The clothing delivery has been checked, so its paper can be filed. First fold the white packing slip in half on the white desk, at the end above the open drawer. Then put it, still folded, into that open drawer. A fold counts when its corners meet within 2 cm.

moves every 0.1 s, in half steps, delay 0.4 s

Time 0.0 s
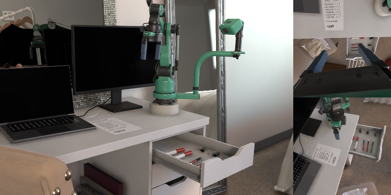C512 R506530575492600500565506576076

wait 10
R494516499501490503500
R486534497501478507500
R475556496499464511500
R467576494499452515500
R463590493500442518500
R459598493501434521500
R457600492501430521500
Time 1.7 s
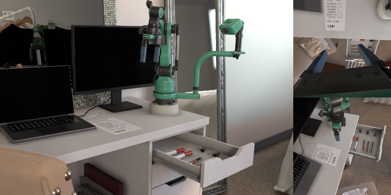C512 R504534575490599499558507581076

R460600491501430521500
R461600489501432521500
R461600489501432521500
R463592493501436521500
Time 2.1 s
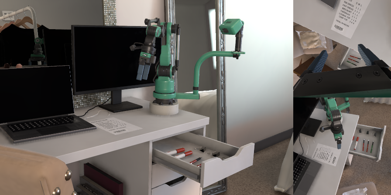C512 R496553573479597492519512597076

R470580494500444518500
R478558495501462512500
R486538497501476507500
R494520499500488504500
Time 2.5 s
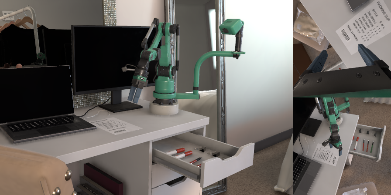C512 R487575571471594479467511594076

R498506499
hold
hold
hold
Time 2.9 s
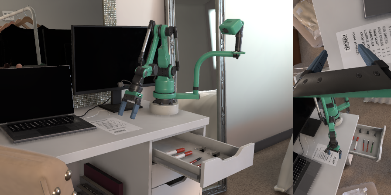C512 R482588570470591470438506579076

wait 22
R504512502500498500500
R505526503
R507536504500498500500
R509540505500498500500
R507534504
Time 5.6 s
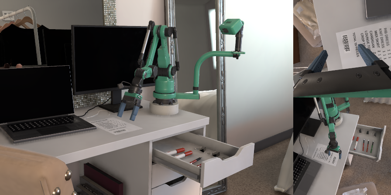C512 R482589570470590470437505578076

R504522502
R502516501
R503514499501498498500
R512508495
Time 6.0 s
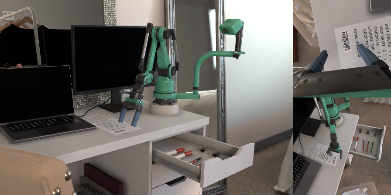C512 R483596571470590469436505577076

R524504488503500499500
R537504481504498497500
R546502476503498495500
R549502473501498494500
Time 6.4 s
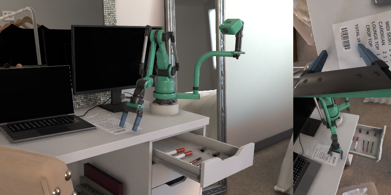C512 R484600571471590469436505576076

R550502472501498494500
R551502474504498493500
R549504473
R540502478503500495500
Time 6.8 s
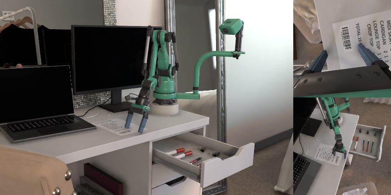C512 R491601567472592471435504576076

R531502484
R515502492
R506502496
hold
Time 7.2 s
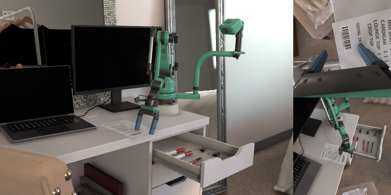C512 R502601562475593473434504575076

hold
R500502500508498506500
R500502500516498513500
R498504499521500520500
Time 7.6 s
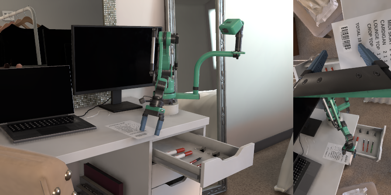C512 R506601560477594474434504575076

R499508502525500522500
R499512502528500525500
R496512503529500526495
R496512504531500527500
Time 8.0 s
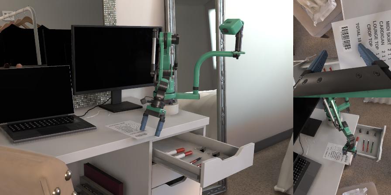C512 R506601560472594480434497575076

R495512506531500527492
R495512506531500527500
R495508506528500525492
R495506506524500523500
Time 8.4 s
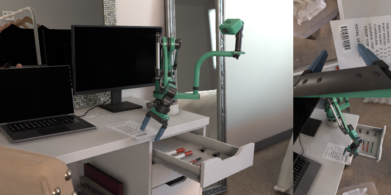C512 R505603560455589499437469571076

R496504504520500519479
R496502504516500513500
R498506504509500505482
R494500508504500502500
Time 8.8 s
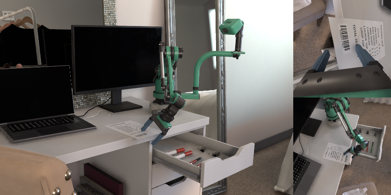C512 R504606561438577518446442561064

R494500508499498497490
R495494506497500496490
R496494503496500496490
R500490500496500498490
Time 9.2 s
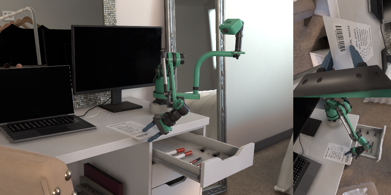C512 R503604563430565528454428553032

R502484496498502499491
R504484493500502500493
R506486492
R506490492500500500495
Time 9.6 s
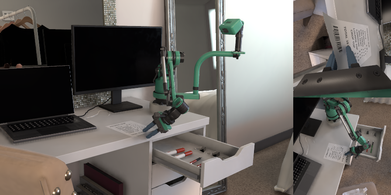C512 R502603564430566527453429552018

R505494494
hold
R501498498
R499486502497500496500
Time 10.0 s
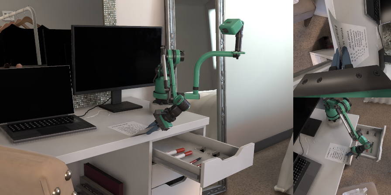C512 R503600562430566527453429553003

R495472506492500494500
R490452511488500489500
R487434513485500486500
R486418515481500484500
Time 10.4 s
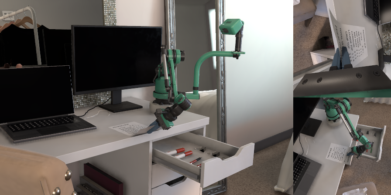C512 R504599561430566527453429553002

R487408516478500482500
R489408512475500478500
R492410507475500478500
R496418504477500479500
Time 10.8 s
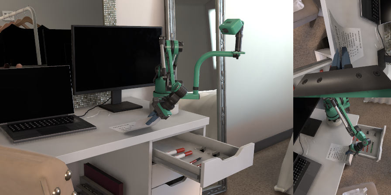C512 R502589563436574521448438559002

R496428503480500483500
R498444504482500486500
R499464502488500492500
R498482499496500496500
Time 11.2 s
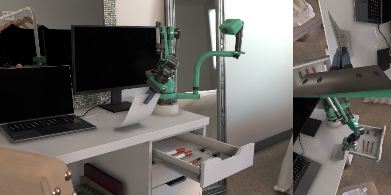C512 R500569566448585507440458568002

hold
hold
hold
hold
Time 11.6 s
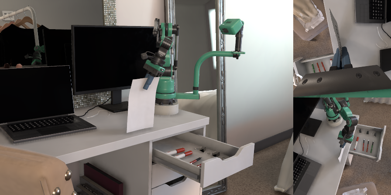C512 R500557567457590496436473572002

hold
hold
hold
hold
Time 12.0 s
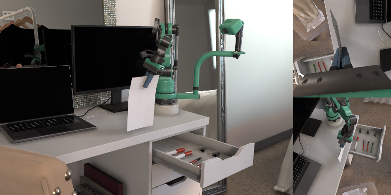C512 R500556566458591496436474573002

hold
R500504500
R499518502502500501500
R499532502504500504500
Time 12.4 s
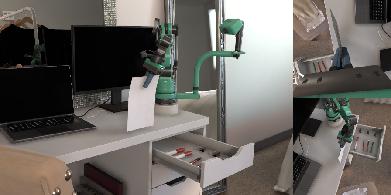C512 R500556566458591496436474572002

R504540496513500513500
R513544487523500521500
R521544477527500523500
R523544472528500523500
